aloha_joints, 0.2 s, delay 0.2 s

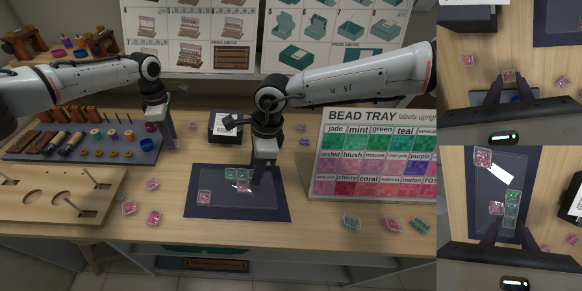R joints 107 22 -121 94 -74 65 157, 468 -104 33, 0 -1 -100, 100 -5 0, 48. L joints 91 21 -104 57 103 -76 -53, 600 162 28, 0 -8 -100, -100 -5 0, 37. Torso joints 272. Base. Camera 150 1 482, 69 1 -72, 1 -100 0
[1.595, 0.375, -1.818, 1.000, 1.791, -1.335, -0.923, 0.29, 1.872, 0.383, -2.121, 1.647, -1.297, 1.141, 2.743, 0.37, 0.272, 0.000, 0.000, 0.000]

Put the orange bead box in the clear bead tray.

[1.606, 0.376, -1.813, 1.005, 1.793, -1.347, -0.918, 0.24, 1.884, 0.391, -2.112, 1.653, -1.290, 1.154, 2.714, 0.41, 0.272, 0.000, 0.000, 0.000]
